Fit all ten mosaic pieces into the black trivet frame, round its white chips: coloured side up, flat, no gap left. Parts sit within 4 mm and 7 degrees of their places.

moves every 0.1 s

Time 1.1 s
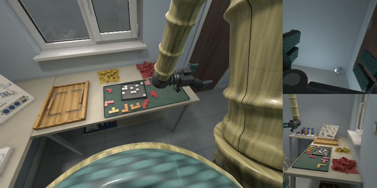C549 R579588356598507521480490598112e532468314

hold
hold
R498503502500500501500
R494509506501499503500
R490515510502498505500e508505511
R486520514502497508500e513507514
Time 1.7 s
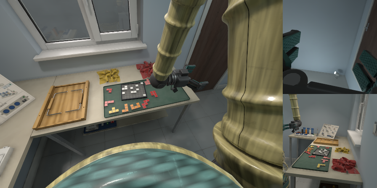C549 R576593359597512523479487597112e534470317

R483525518503497510500e514509516
R479530519503497512500e515513520
R473534522504496514500e518515523
R469538524505497516500e522518526
R466540525505498518500e524521527
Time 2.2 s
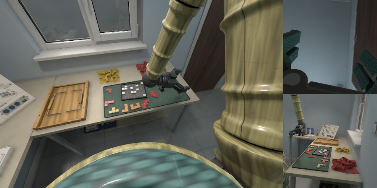C549 R562611371590534529479474594112e542477328

R461543526506498521500e527524528
R457543526506499523500e529526528
R455542525506501524500e531530529
R453541526506503525500e533533529
R452538527506505526500e535536528
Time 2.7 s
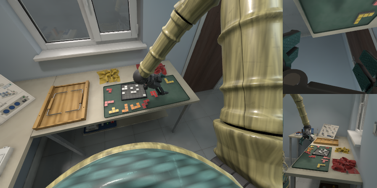C549 R541632384572561533493459591112e556493344

R451535528507507527500e537538526
R453530529507509528500e538540523
R455527531507510528500e539542521
R460522533506512527500e539542518
R466518534506513527500e539542515
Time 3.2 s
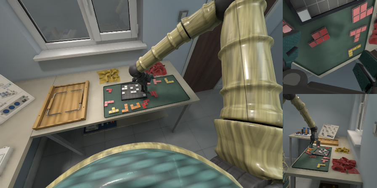C549 R514648402539587531536455581112e574515356

R472513536506515526500e540543512
R479510537505516524500e538542509
R485508539505516523500e537541506
R492505539505516522500e537538502
R499504538505516520500e534536500
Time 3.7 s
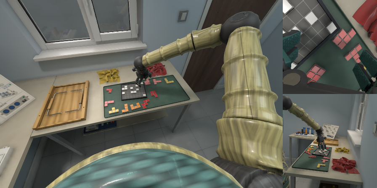C549 R506653422510594532575472560112e593537361

R504503537504516518500e532534498
R508502535504516517500e529531497
R512501533504515515500e526528496
R514500529503513512500e523524495
R515501525503511510500e520522495
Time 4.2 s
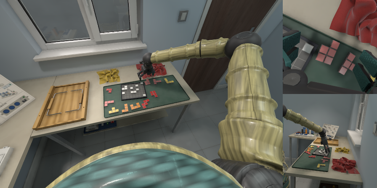C549 R511654440495593536593491536112e607553360

R514501521503510509500e517517495
R512501516502508507500e514512495
R510499512502506505500e509509497
R506500507501503503500e506506498
R502499504e503503499
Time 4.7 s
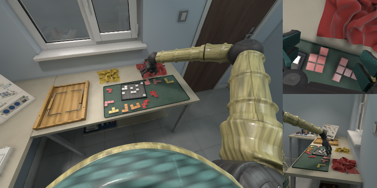C549 R517655447490591539597500525112e613559358

hold
R500500500500501500500
hold
hold
R499500499501500500460
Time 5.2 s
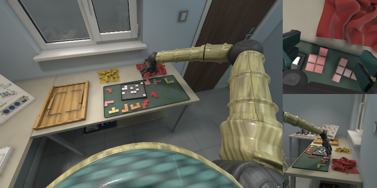C549 R517655447490591540597500524112e613560358

R498501499501500500460
R498504499500500500460
R498507499500500500460
R497512499500500500465
R496515499
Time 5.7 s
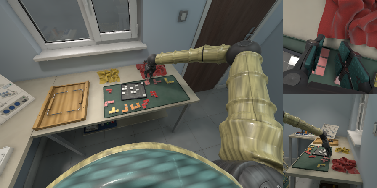C549 R516659447490591540597500524033e612561358

R496516499
R497516499e498510502
R498514499
R499511499
R499506500
